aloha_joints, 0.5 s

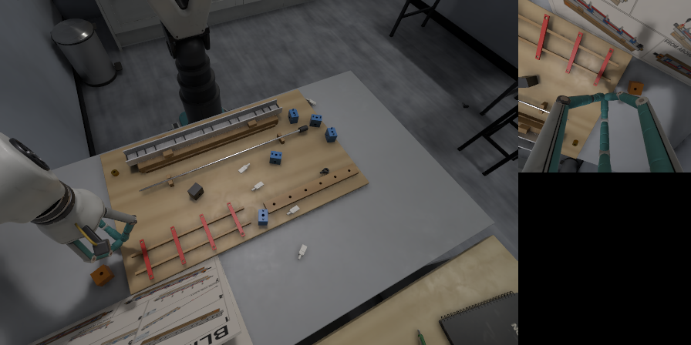R joints 116 58 -117 87 -79 82 -61, 576 -335 67, -3 1 -100, -7 -100 -1, 0, tips 0 -6 199, 4 3 200, -6 3 200. Torso joints 248. Base. Camera 819 -149 607, -43 23 -87, 43 90 3
[2.032, 1.020, -2.034, 1.519, -1.375, 1.423, -1.061, 0.00, 0.000, -0.006, 0.199, 0.004, 0.003, 0.200, -0.006, 0.003, 0.200, 0.248, 0.000, 0.000, 0.000]

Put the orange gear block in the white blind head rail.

[2.042, 1.024, -2.062, 1.466, -1.366, 1.406, -0.391, 0.27, 0.000, -0.030, 0.199, 0.026, 0.015, 0.199, -0.026, 0.015, 0.199, 0.247, 0.000, 0.000, 0.000]
